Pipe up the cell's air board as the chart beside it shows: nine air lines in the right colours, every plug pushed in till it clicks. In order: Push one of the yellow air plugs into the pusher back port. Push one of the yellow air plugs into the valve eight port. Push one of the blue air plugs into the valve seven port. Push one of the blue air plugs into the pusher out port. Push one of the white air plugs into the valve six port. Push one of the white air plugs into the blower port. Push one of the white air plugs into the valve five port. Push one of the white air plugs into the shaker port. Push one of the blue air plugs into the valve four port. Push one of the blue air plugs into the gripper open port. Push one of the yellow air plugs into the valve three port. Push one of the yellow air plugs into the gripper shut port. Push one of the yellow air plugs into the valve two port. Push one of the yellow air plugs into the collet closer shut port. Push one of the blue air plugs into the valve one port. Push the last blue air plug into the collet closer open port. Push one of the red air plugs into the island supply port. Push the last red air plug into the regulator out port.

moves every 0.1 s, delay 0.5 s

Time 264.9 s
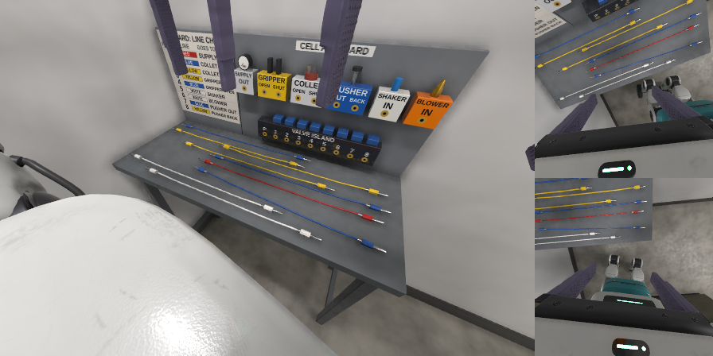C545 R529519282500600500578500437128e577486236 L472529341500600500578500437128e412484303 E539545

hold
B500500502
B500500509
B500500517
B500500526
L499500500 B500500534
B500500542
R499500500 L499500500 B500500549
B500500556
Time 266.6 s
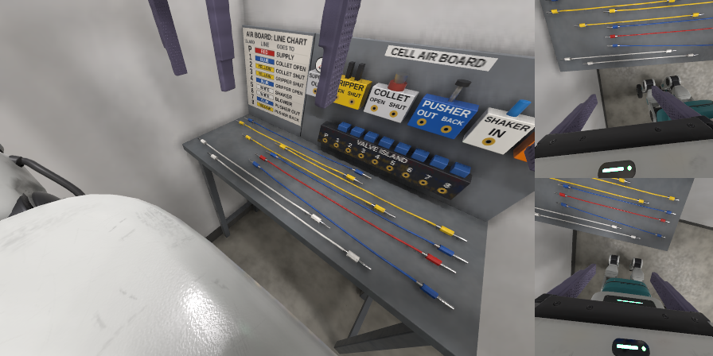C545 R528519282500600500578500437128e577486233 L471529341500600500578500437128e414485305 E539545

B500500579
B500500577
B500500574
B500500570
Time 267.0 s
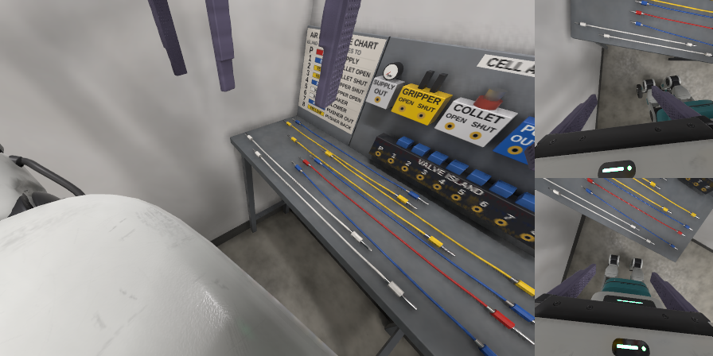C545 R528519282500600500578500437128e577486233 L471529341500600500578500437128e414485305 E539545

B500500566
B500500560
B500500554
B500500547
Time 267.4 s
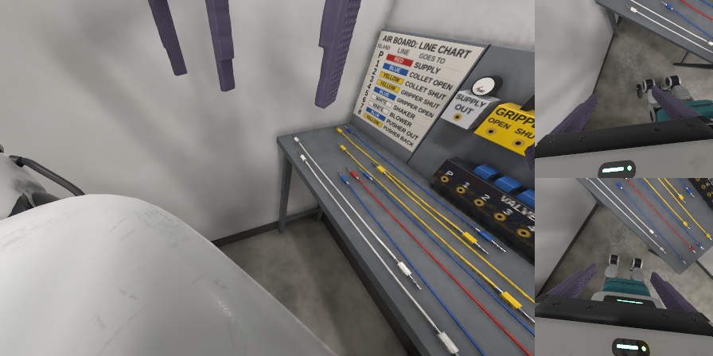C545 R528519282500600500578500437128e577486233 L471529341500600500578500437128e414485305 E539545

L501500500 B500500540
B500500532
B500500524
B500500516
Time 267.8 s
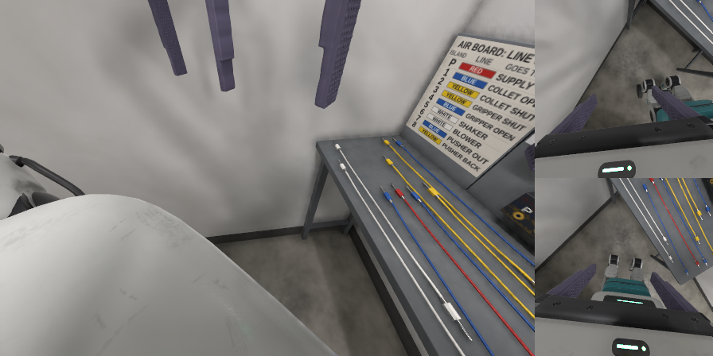C545 R528519282500600500578500437128e577486234 L471529341500600500578500437128e413485304 E539545

R501500500 L501500500
B506500501
B518500500
B532500500
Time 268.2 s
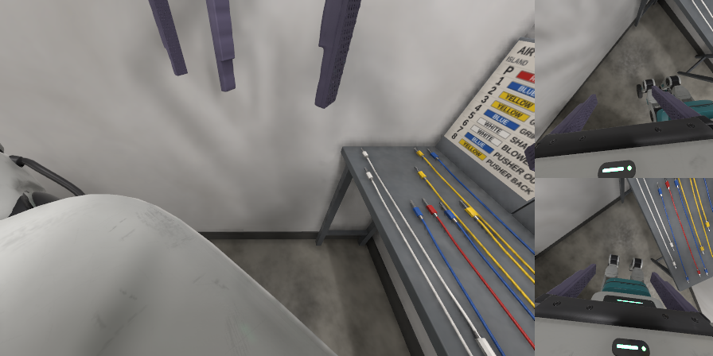C545 R528519282500600500578500437128e577486235 L472529341500600500578500437128e412485303 E539545

B544500500
B553500500
B558500500
B558500500
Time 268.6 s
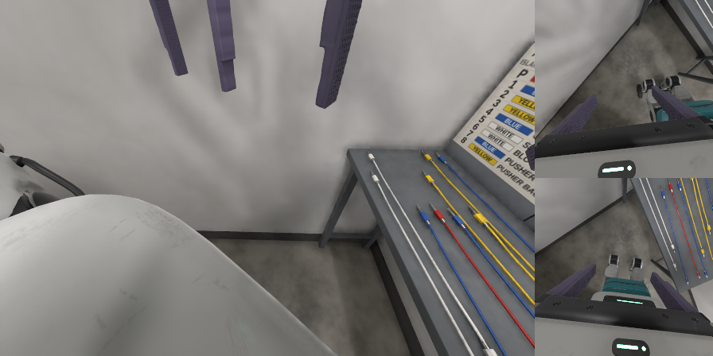C545 R529519282500600500578500437128e577487236 L472529341500600500578500437128e411485302 E539545

B554500500
B546500500
B535500500
B521500500
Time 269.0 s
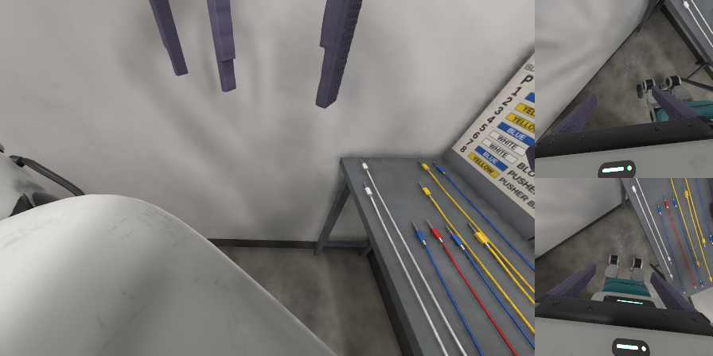C545 R529519282500600500578500437128e575486233 L472529341500600500578500437128e409484300 E539545

L499499498 B508500499
B500500492
B498500480
L501500500 B499500467
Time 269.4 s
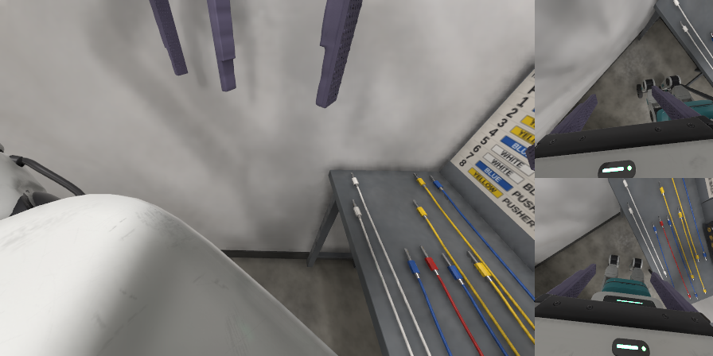C545 R529519282500600500578500437128e575486234 L472529341500600500578500437128e410484301 E539545

B501500455
R501500500 B501500445
L501500500 B501500437
R501500499 L501500500 B500500431
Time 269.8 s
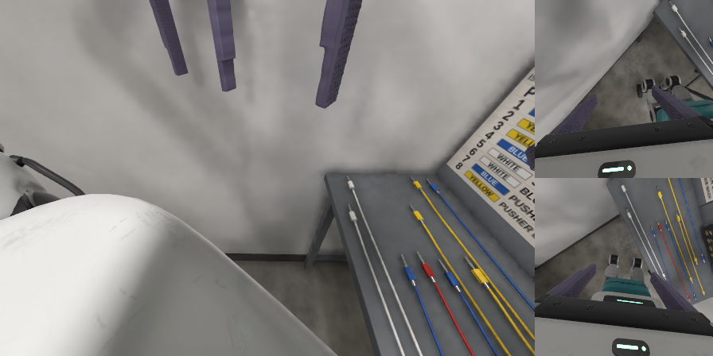C545 R529519282500600500578500437128e577487237 L472529341500600500578500437128e411484302 E539545

B500500428
L501500500 B500500427
B500500428
B500500432
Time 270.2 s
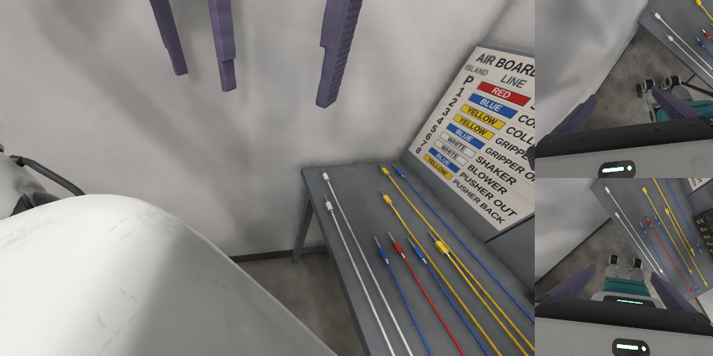C545 R529519282500600500578500437128e576486238 L472529341500600500578500437128e409484300 E539545

B500500439
L499500500 B500500448
B500500458
R499500500 L499500500 B500500469
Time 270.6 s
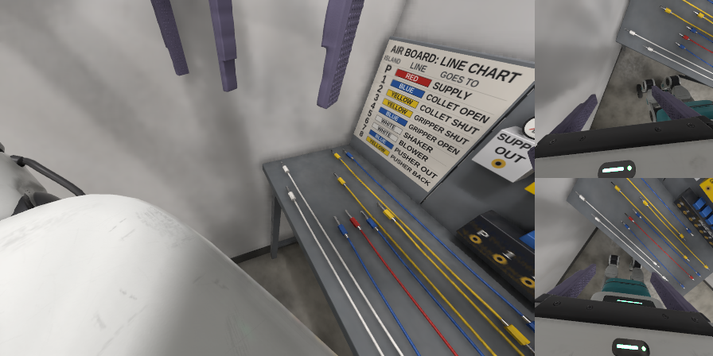C545 R529519282500600500578500437128e577487238 L472529341500600500578500437128e410484300 E539545

L499500500 B500500482
L498500500
hold
R499500501
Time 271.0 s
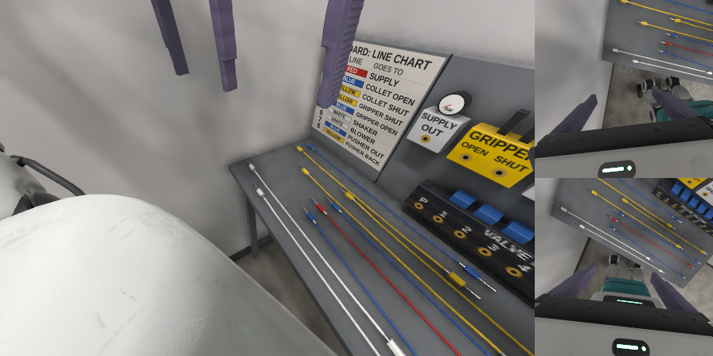C545 R529519282500600500578500437128e577487237 L472529341500600500578500437128e411484301 E539545

hold
hold
hold
hold
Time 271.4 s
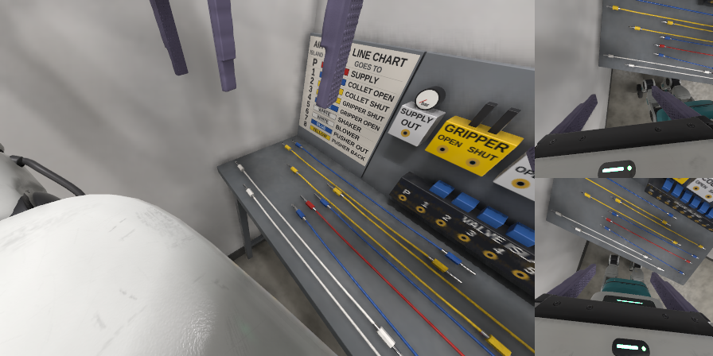C545 R529519282500600500578500437128e577487235 L472529341500600500578500437128e412484303 E539545

R500496500e500496500 L500496500e500496500
R500489500e500489500 L500489500e500489500
R500481500e499482500 L500481500e501482500
R500476500e498479500 L500476500e501479499
R500476500e498478500 L500476500e501478499
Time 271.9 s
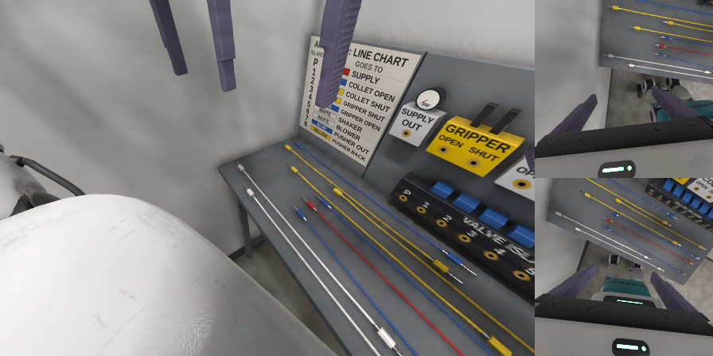C545 R529519282500600500578500437128e577487236 L472529341500600500578500437128e412484303 E539545

R500479500e500479500 L500479500e500479500
R500485500e503481500 L500485500e498481501
R500493500e503489500 L500493500e498489501
hold
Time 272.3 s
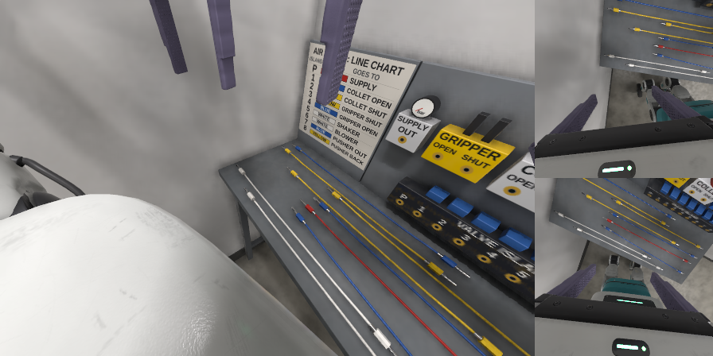C545 R529518282500600500578500437128e577487236 L472528341500600500578500437128e412485302 E539545

hold
hold
hold
E500499
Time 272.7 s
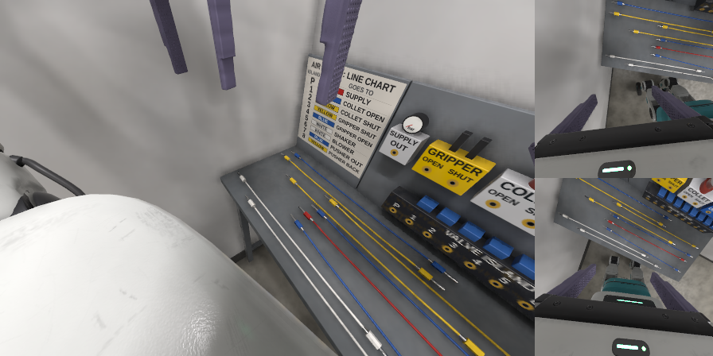C545 R529519282500600500578500437128e577487236 L472529341500600500578500437128e412485302 E539545

E500489
E500467
E500439
E500409
E458424
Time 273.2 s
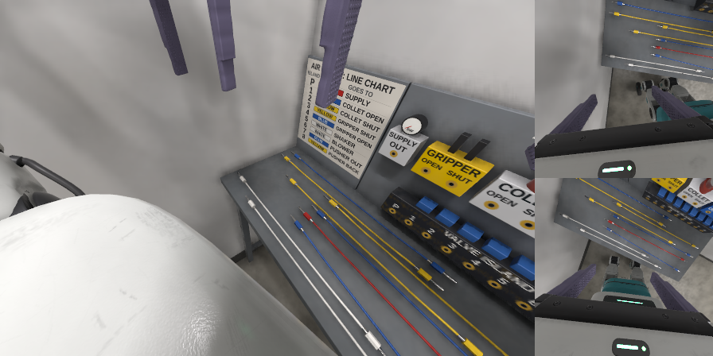C545 R529519282500600500578500437128e577486236 L472529341500600500578500437128e412484303 E539545

E407454
E364482
E344495
E340498
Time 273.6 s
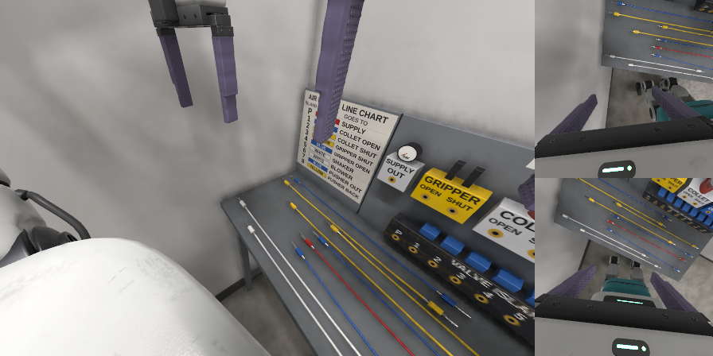C535 R529523280500600500578500437128e577490234 L472533340500600500578500437128e411488301 E539535

E379532
E431570
E472590
E491582
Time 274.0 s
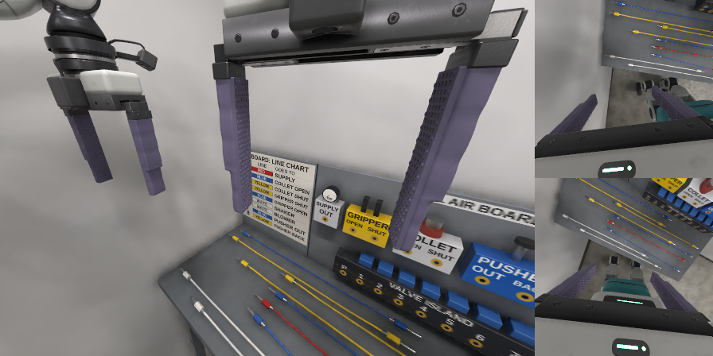C523 R506528286500600500596500473128e568495263 L431538319500600500596500473128e390493259 E516523

E497557
hold
hold
hold
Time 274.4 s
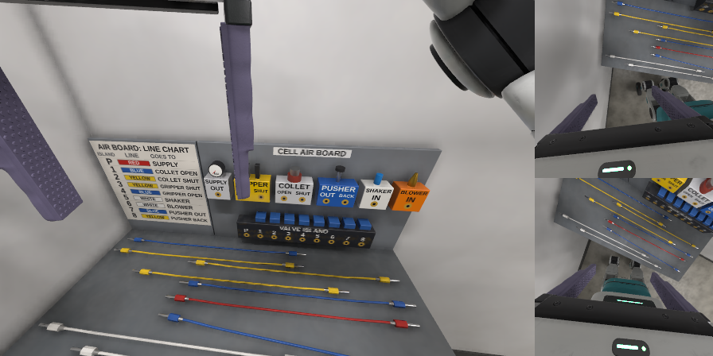C533 R478524282500600500598500521128e544491291 L396534275500600500598500521128e388489204 E488533

hold
hold
hold
hold
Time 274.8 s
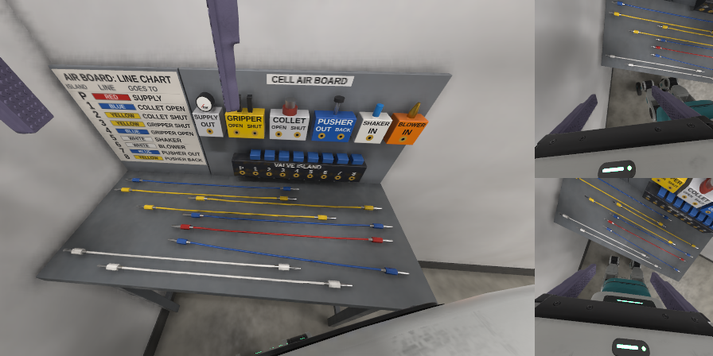C547 R477519284500600500597500523128e543486293 L395529275500600500597500523128e389484204 E487547

hold
L499500499
L497501497501499499500
L495502496502499497500
L493502494503499496500
L492503493503499495500
L492504492503498494500e491513487
L492506492504498493500e490516485
L492508491505499493500e488522485
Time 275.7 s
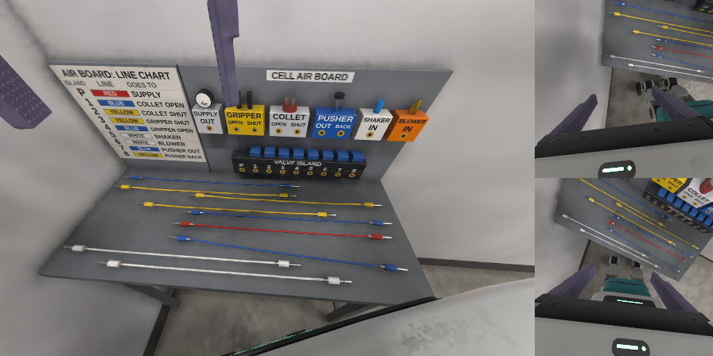C547 R477518284500600500597500523128e543486293 L394529275501600500597499523128e388484203 E487547

L492510492505500492500e486527486
L494512494505501490500e486529488
L497515495506502489500e485533490
L501516498506503489500e485538493
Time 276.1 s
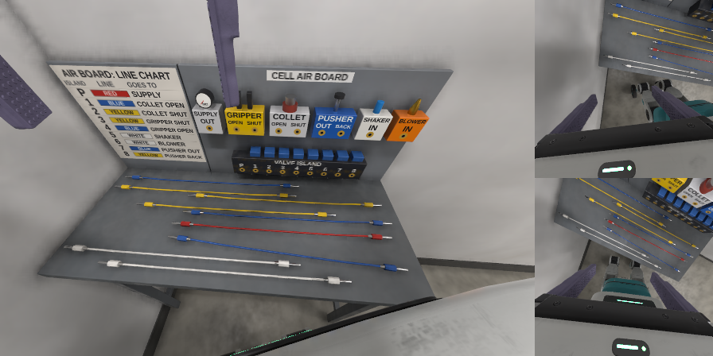C547 R477519284500600500597500523128e543486293 L391530272508599505596490525128e384490198 E487547

L505517501506505489500e485540499
L509518505506507488500e486541504
L514517509507509488500e487543510
L520516513507511488500e489542515
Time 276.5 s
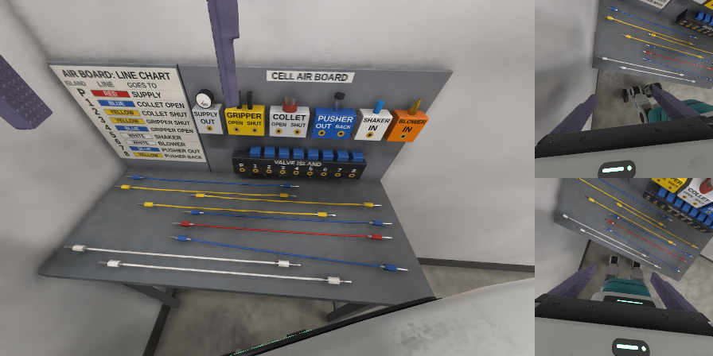C547 R477519284500600500597500523128e543486293 L388534269522597514594476524128e378502192 E487547

L524516518507512488500e491541524
Re500499499 L526518523504511488500e493540532
L528520528498506489500e495536538
L526523533491498491500e498526540
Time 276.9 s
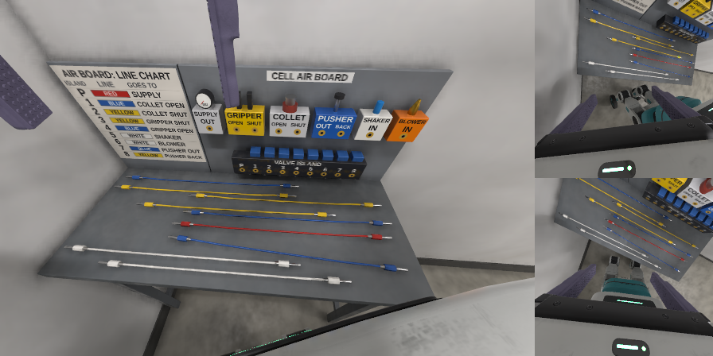C547 R477519284500600500597500523128e543486293 L390542269540589521589457514128e371520191 E487547

L525524533486491494500e501517537
L525523530483487496500e502509533
L525524529482487499500e503504532
L525524529482487502500e505502535
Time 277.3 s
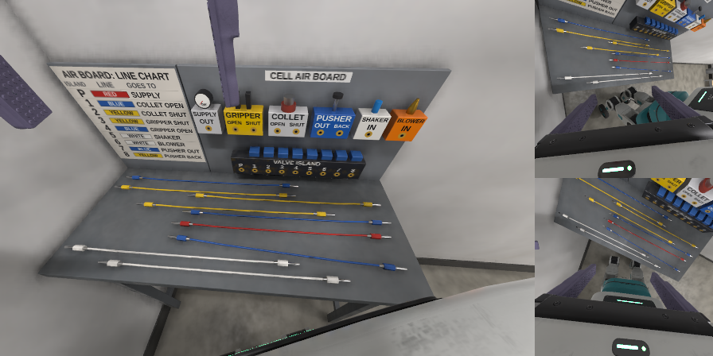C547 R477518284500600500597500523128e542486294 L400548276558579521581442494128e366538201 E487547

L526523528483487504500e506497533
L527523525484487506500e507491532
L525522523485487509500e509489533
L522521521487487511500e510487531
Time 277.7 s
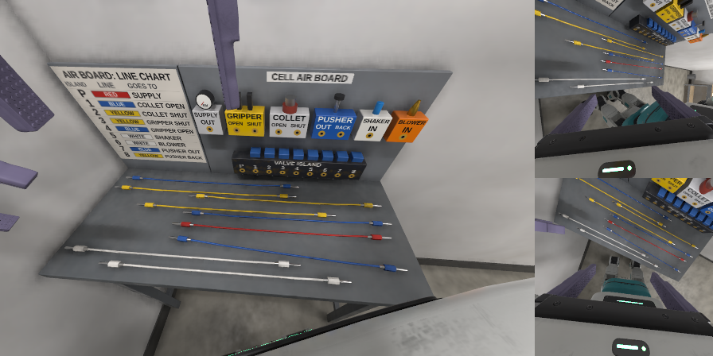C547 R477519284500600500597500523128e543486293 L413558290564575512574434514128e367547218 E487547

L519520520489486512500e511484529
L515519518491486514500e511482526
L511517517493486515500e513480524
L506515515494486516500e513478521
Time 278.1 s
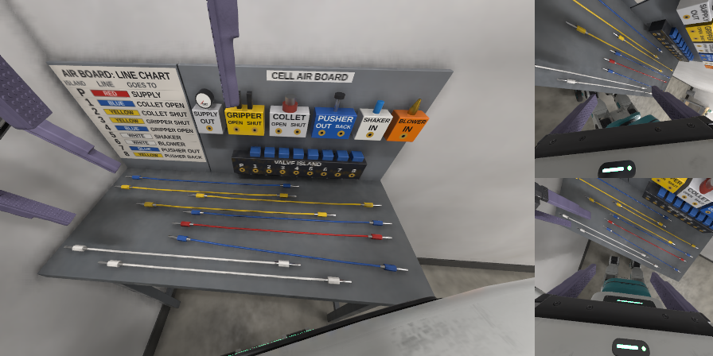C547 R477519284500600500597500523128e543485293 L425569302558581502572447545128e370545234 E487547

L501514514496486516500e513476518
L497512514498486516500e513477515
L494508514500486516500e514476514
L491506513501487516500e514477512
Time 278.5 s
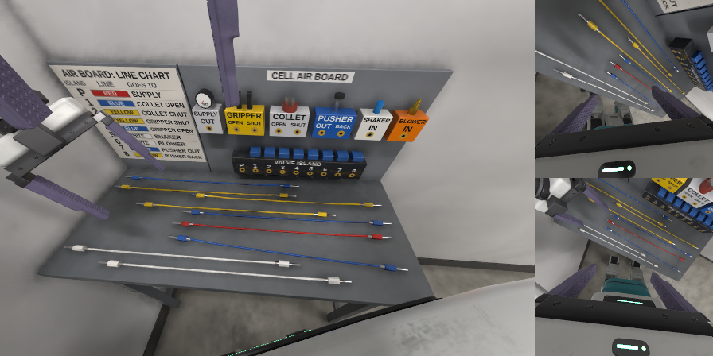C547 R477518284500600500597500523128e543485293 L433578311542591497568471567128e375539248 E487547

L489504512502488514500e513480510
L487502511503489513500e512482508
L486500510504490512500e511481505
L486499509504491511500e510483504
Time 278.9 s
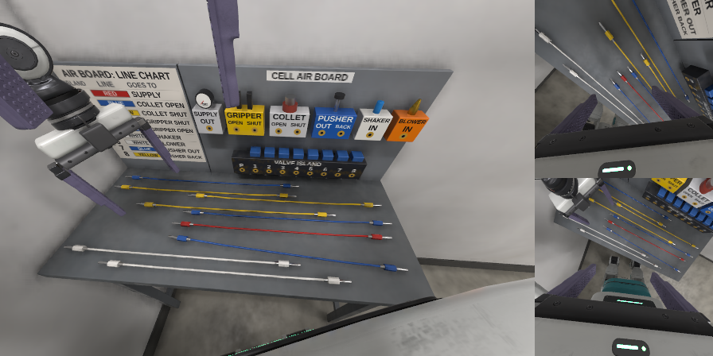C547 R477519284500600500597500523128e543485293 L434584317519598496556492582128e381528257 E487547

L487498508504492510500e509485503
L489497507503494508500e508487502
L491497506503495506500e507490502
L493497505502496505500e505493501
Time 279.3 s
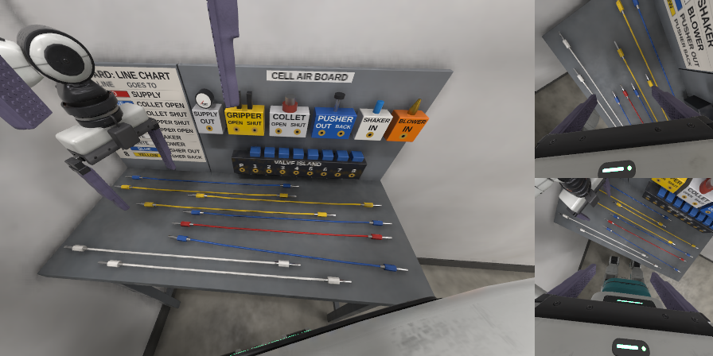C547 R477519284500600500597500523128e543485293 L429586323497600500540501592128e387519262 E487547

L495498502501498503500e503496501
L498499501501499501500
hold
hold
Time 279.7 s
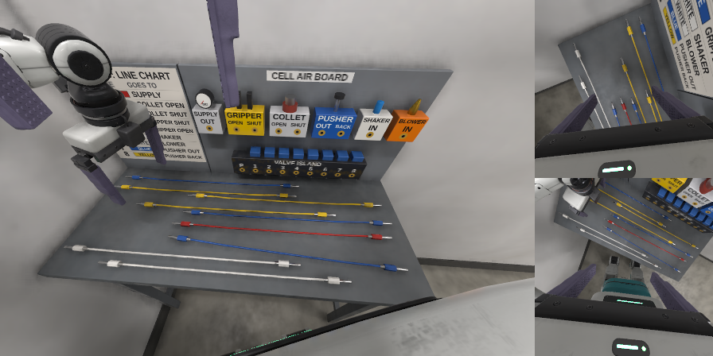C547 R477519284500600500597500523128e543485293 L424585326482598504528501596128e392512263 E487547

R500500501
R499500503 L499500502 B498500500
R498500506 L498500506 B494500500
R498500507 L499500508 B492500500
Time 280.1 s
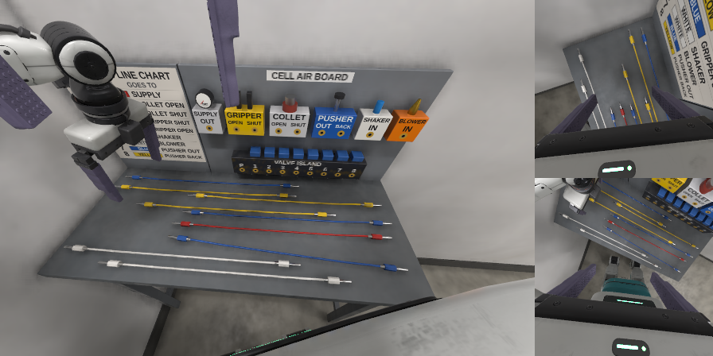C547 R477518284500600500597500523128e543485293 L421584328477597506524500597128e393510263 E487547

R499500506 L499500507 B492500500
R499500506 L499500505 B493500500
L499500503
hold
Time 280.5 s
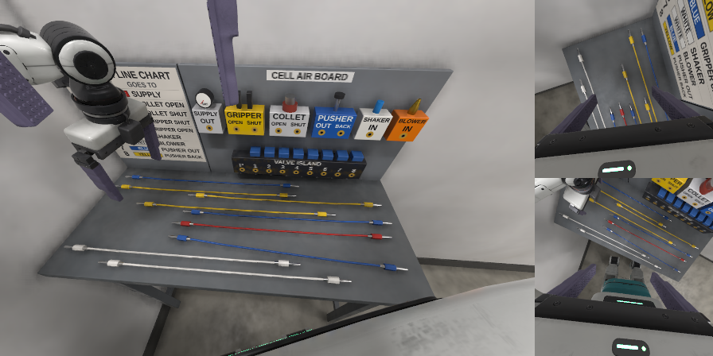C547 R476518284500600500597500523128e543485293 L421584328477597506524500597128e393510264 E487547

hold
hold
hold
hold
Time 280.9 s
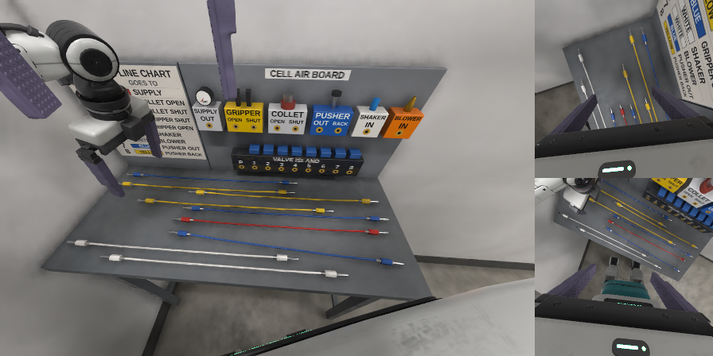C547 R476518287500600500597500523128e542486294 L421584331477597506524500597128e394511265 E487547

R500501500 L500501500
Re503495501 Le500497501
Re504492503 Le499494502
Re504491506 Le499492502
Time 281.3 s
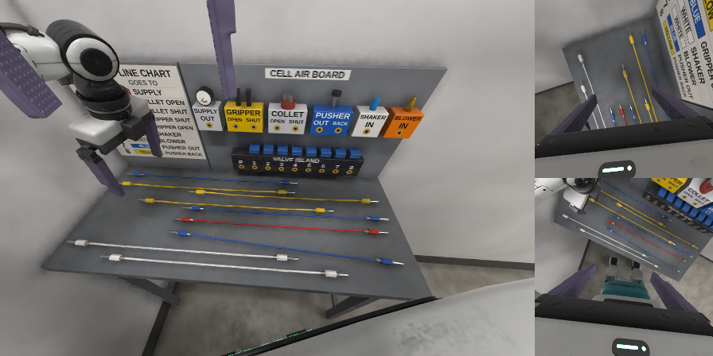C547 R476519287500600500597500523128e542486294 L421584331477597506524500597128e395511265 E487547

Re504491507 Le499491502
Re504490507 Le499491502
R500500500e503492506 L500500500e499492502
R500499500e502494504 Le500494501
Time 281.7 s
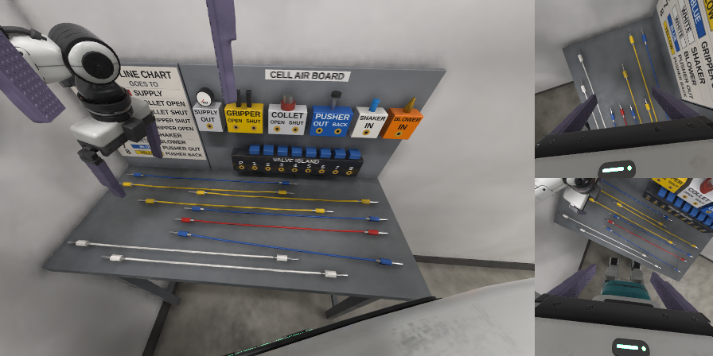C547 R476520287500600500597500523128e543487294 L421586331477597506524500597128e395512265 E487547

hold
R500500500
hold
hold
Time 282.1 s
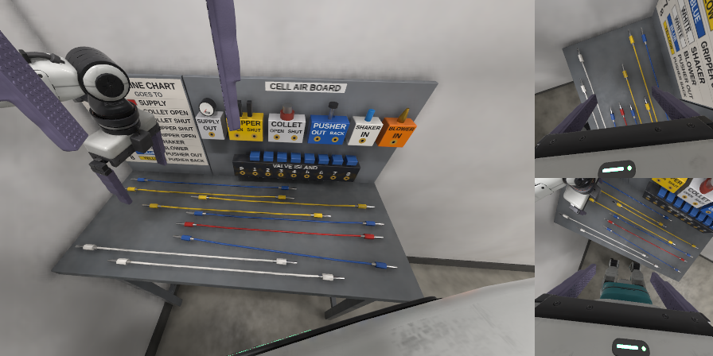C547 R476527287500600500597500523128e544489296 L421593331477597506524500597128e394515266 E487547

L500499500
R500500500500500500460 L500499500500500500460
R506503503501502500460e509497500 L501500501500500500460
R514508507502504501460e522493500 L502501501500500501460
R526515513503507502500e538490499 L504502502
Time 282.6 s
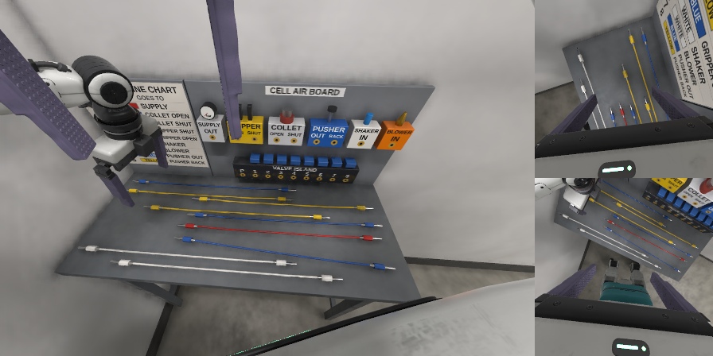C547 R476529287500600500597500523128e545490297 L421595331477597506524500597128e394515267 E487547

R536521518504510502460e548496501 L507503503500501502460
R542524521504511502460e550505504 L509504505501501503460
R543525522505512501460 L510506505501501503460
R543525521505512501468 L512507506501502503476
R543526521506512501500 L514508507501502503500
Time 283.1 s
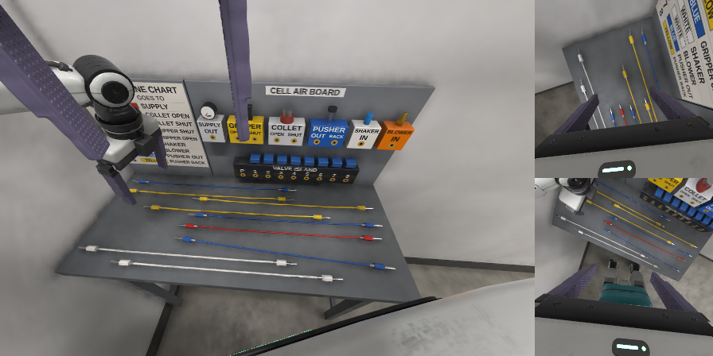C547 R479530289499600502598500520118e550488297 L421595332476597506524500597109e395515267 E487547

R544526521506512500500e544514496 L515508508501502504500
R544526521505512500500e542515493 L515508508501502504500
R543525521505512500500 L515508507501502504500
R544526521506512499500 L516509507502502504500
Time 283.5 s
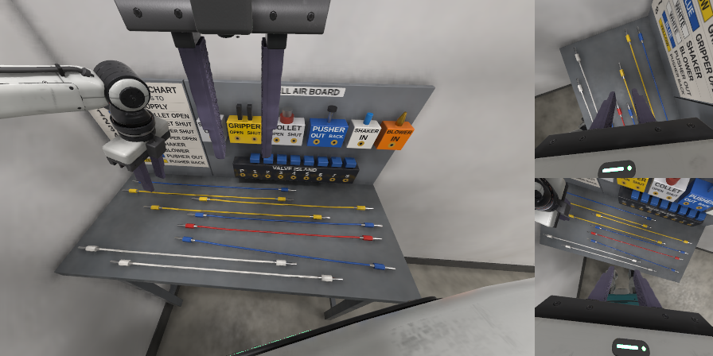C547 R496541297497600509600503503037e571489299 L425596333473596507525500597029e398515270 E487547

R544526522506512499500 L516509508502502504500
R544525521506513499500 L515509508501502504500
R544526521506513499500e532521484 L515508508501501504500
R544526521506513498500 L515509508502501504500
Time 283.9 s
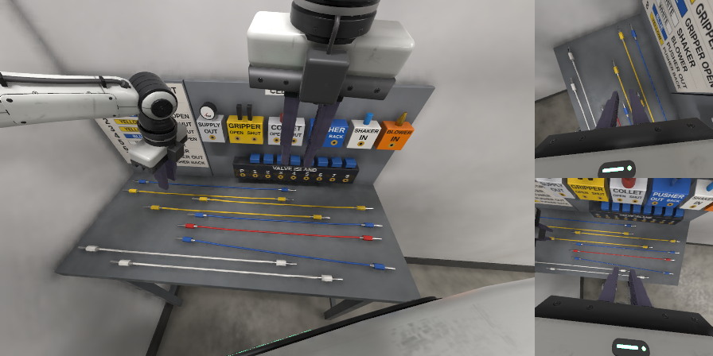C547 R515552307498598518599505485025e591496297 L431600337468594509529500596025e405517276 E487547

R544526521506513498500 L515510507502501504500
R543527522506513498500 L514510507502501504500
R542527521506514498500 L514511507501500503500
R541527520505516497500 L513512507501499503500
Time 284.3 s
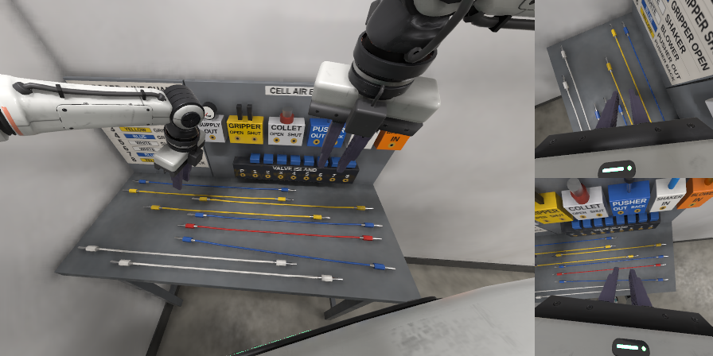C547 R535564316503596527594507467025e608507293 L438604340462592512531500595025e414519281 E487547

R537526518505517496500 L510512506502498503500e521507506
R532525516504518497500 L508513505501497503500
R524523513503519497500 L506512504501496503500
R517521510502519497500e493500511 L504513503501495502500
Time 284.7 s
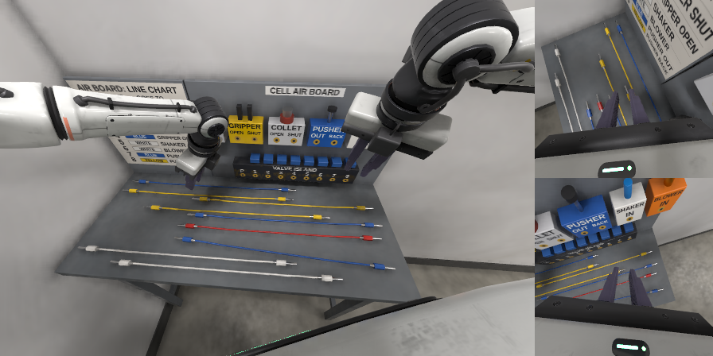C547 R554576326510594534586508450025e620518285 L445608343456589515532500595025e423523285 E487547

R510518506501518497500e487496516 L501512502501494501500
R505517503501518498500 L499511501500494501500
R501519501500518498500 L497510500500494501500
R500521501499518497500 L497510499500494500500
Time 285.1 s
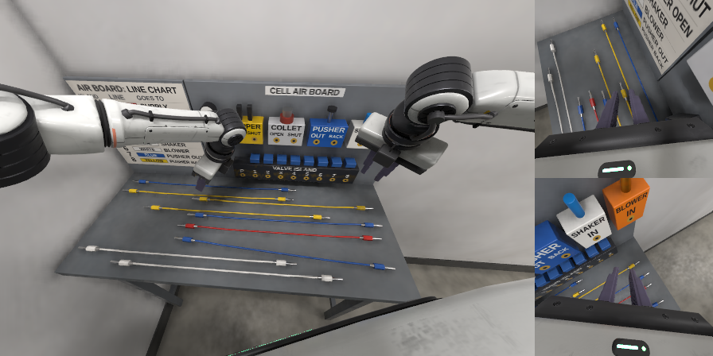C547 R571588334523591535571509430025e625526281 L449614346452586514529500596025e432527287 E487547

R500525500499518497500 L496509499501494500500
R500531499499518497500 L496508499501495500500
R501537499498518497500 L497505500500496500500
R502541500497517496500 L498504500500496500500
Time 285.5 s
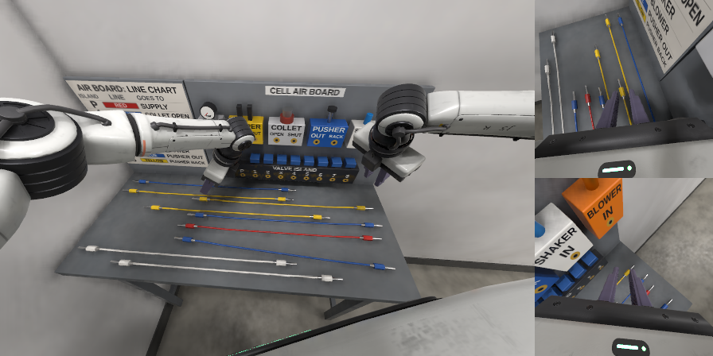C547 R576597337536589529548508413025e620525288 L450619347448585510521500598025e438533289 E487547

R502536499497513497500 L499504499500497500500
R501526499498509498500 L499503499
R500514499
R500505500500501500500 L499500500
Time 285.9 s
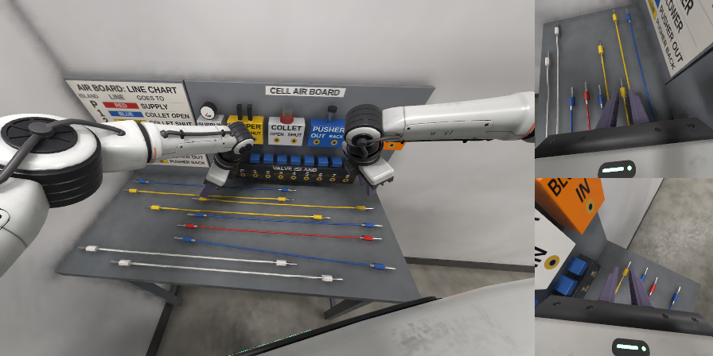C547 R577608337547587515522505403025e611528297 L449623346447585506512500599025e439537289 E487547

hold
hold
R501502500500501500500 L498507498500499500500
R502505501500502500500 L495514496
